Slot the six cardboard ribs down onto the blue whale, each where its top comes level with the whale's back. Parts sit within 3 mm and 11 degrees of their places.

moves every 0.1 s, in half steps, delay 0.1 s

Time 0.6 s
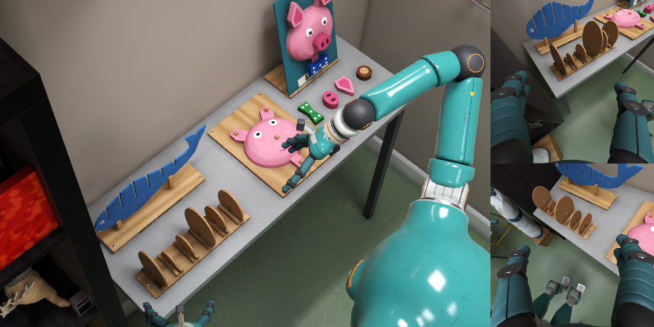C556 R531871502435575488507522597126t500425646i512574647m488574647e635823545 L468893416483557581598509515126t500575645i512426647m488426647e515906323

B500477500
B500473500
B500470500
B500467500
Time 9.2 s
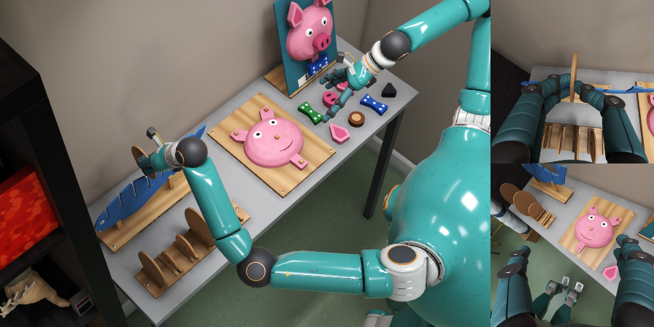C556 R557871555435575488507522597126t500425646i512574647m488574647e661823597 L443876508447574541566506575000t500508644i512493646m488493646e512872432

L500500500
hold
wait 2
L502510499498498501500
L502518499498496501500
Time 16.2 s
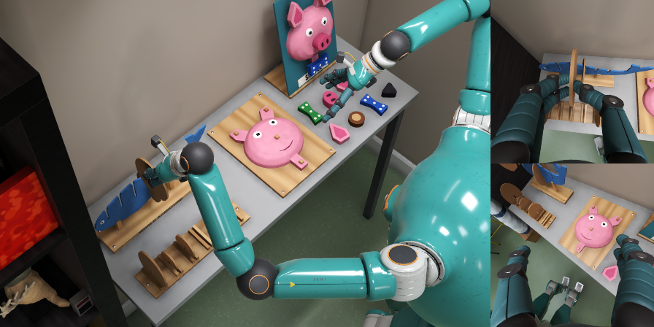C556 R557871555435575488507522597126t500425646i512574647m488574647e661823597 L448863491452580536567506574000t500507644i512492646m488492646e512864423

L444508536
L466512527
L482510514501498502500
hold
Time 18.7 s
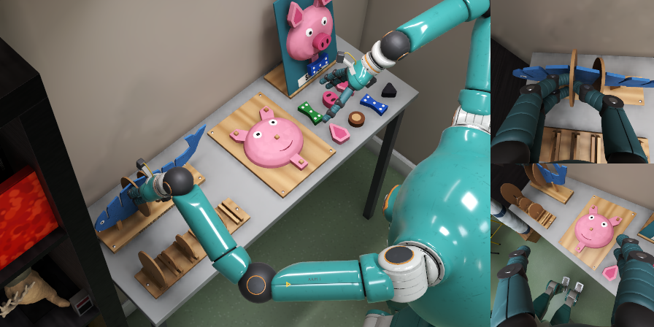C556 R557871555435575488507522597126t500425646i512574647m488574647e661823597 L435901500449577537567509574000t500507644i512491646m488492646e513882427

hold
hold
Lt500471481i500526486
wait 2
L500504500t500484492i500514494m500514494
L500502500t500499500i500501500m500501500
Lt500501500i500499500m500499500
Lt500502500i500497500m500497500
L500502500t500503499i500497499m500497499
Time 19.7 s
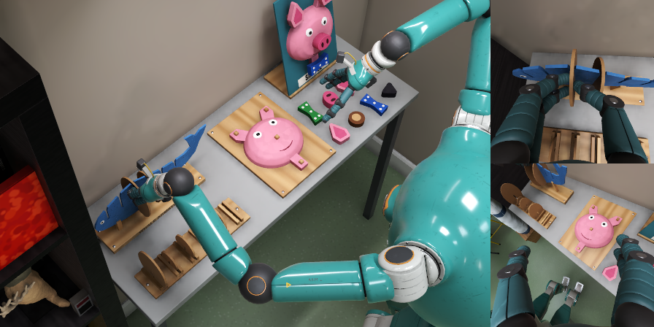C556 R557871554435575488507522597126t500425646i512574647m488574647e661823597 L435901500449577537567509574002t500509645i512490647m488490647e513882426

L502498499t500506500i500495500m500494500
L511480490t500507500i500495500m500495500
L524466481t500505500i500497500
L550466471503500501500t500502500i500499500e505510450
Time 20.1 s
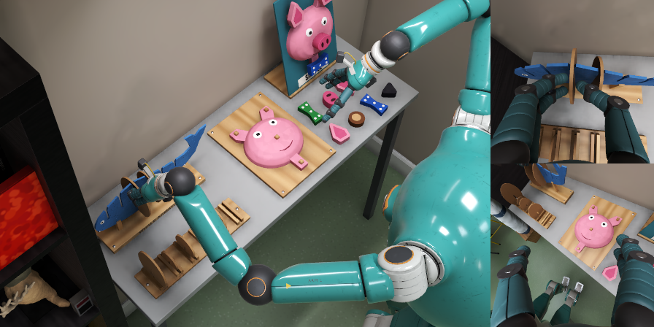C556 R557871555435575488507522597126t500425646i512574647m488574647e661823597 L437899498448577537566509574013t500515645i512485646m488485647e513882425

L577478466505500502500e511524431
L592502470506500503500e518532423
L601522477506500503500e524534424
L604536479e527536434
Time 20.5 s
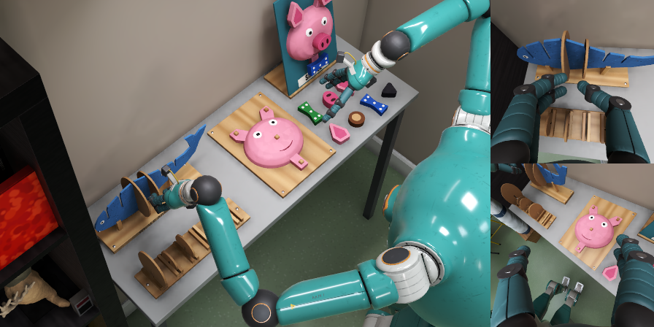C556 R557871554435575488507522597126t500425646i512574647m488574647e661823598 L454896492446574540566508575015t500516645i512484646m488484647e515885412

L603538480504500503500
L603538480505500502500
L603542480505500502500
L600542484505500502500
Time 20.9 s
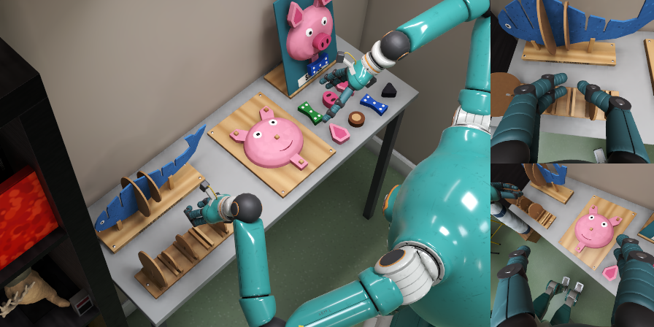C556 R557871555435575488507522597126t500425646i512574647m488574647e661823597 L476904488444572542566507575015t500516645i512485646m488484647e522893398

L592548490505502502500
L556552503504502503500
L518552518503500501500
L494542523
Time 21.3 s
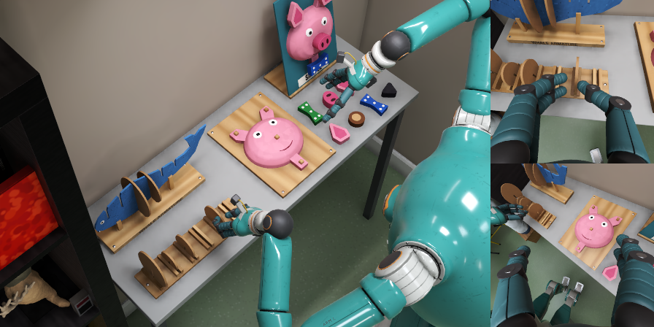C556 R557871554435575488507522597126t500425646i512574647m488574647e661823597 L491914487443569544566506575015t500516645i512485646m488484647e528899390

L485532519
L489516510
L496506505501500502500
hold
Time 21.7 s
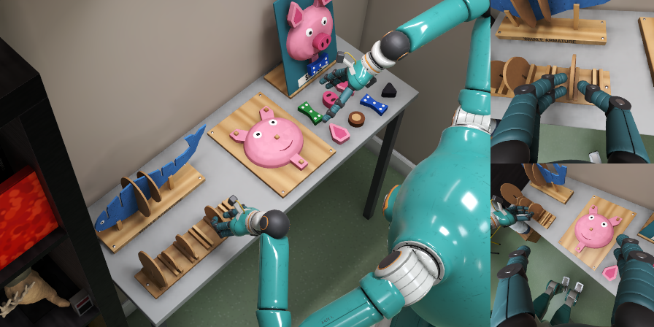C556 R557871555435575488507522597126t500425646i512574647m488574647e661823597 L489920490443569545565506575015t500516645i512485646m488484647e528904393

hold
hold
Lt500496500i500504500m500505500
L499498498
Li500504500m500505500
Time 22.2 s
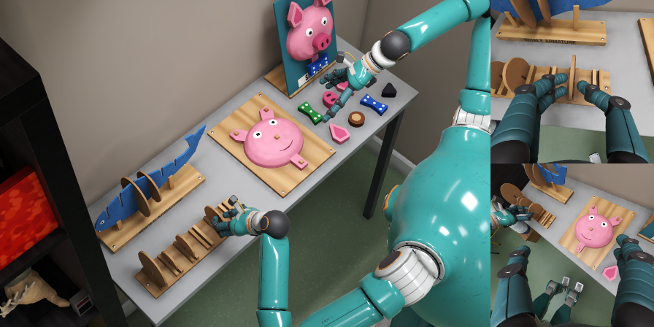C556 R557871555435575488507522597126t500425646i512574647m488574647e661823597 L489920490442568545565506575012t500515645i512486646m488486647e528904393

Lt500496501i500504501m500505500
Lt500496501i500504501m500505500
Lt500496500i500505500m500505500
Lt500499500i500506500m500501500
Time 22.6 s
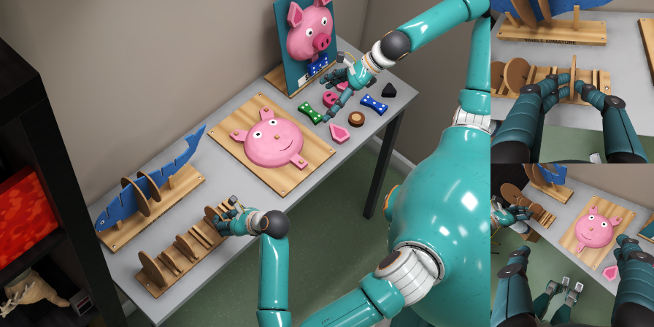C556 R557871555435575488507522597126t500425646i512574647m488574647e661823597 L489920490442568545565506575003t500511646i512490647m488491647e528904393

L500498500t500488494i500510495m500510495
L500480500t500476486i500518490m500519490
L498458501t500467478i500524485m500526485
L498434501e481474515
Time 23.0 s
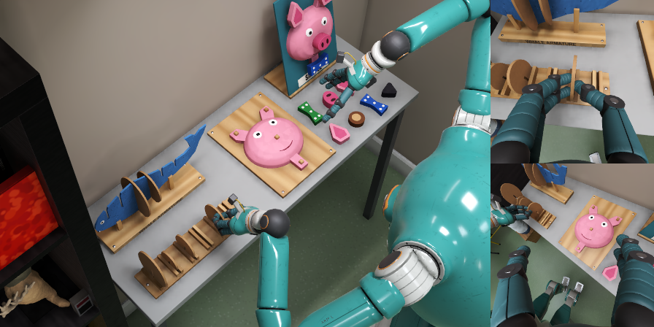C556 R557871555435575488507522597126t500425646i512574647m488574647e661823597 L489917490442568545565506575000t500509645i512493646m488493646e528903393

L496418500
L471418492
L441430486t500470480
L419446479
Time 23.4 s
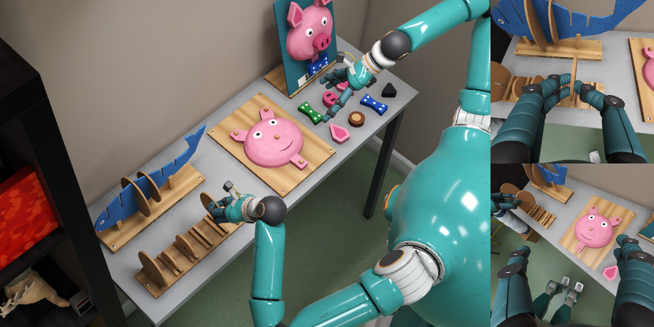C556 R557871555435575488507522597126t500425646i512574647m488574647e661823597 L485900489442568545566506575000t500508644i512493646m488493646e523895396

L411454477
L408460476
L407464477
L406466475
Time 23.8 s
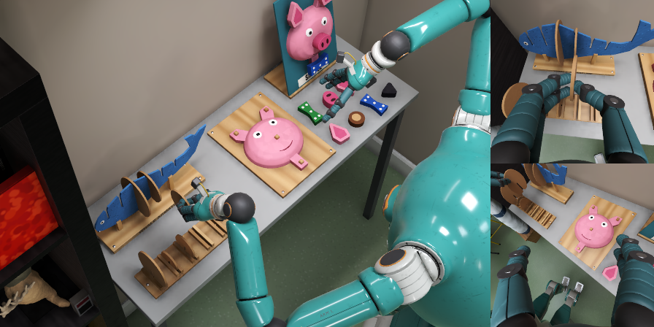C556 R557871555435575488507522597126t500425646i512574647m488574647e661823597 L466891484443569545566505575000t500508644i512493646m488493646e521888396

L405466473
L407466474
L409468477e482478539
L405472482
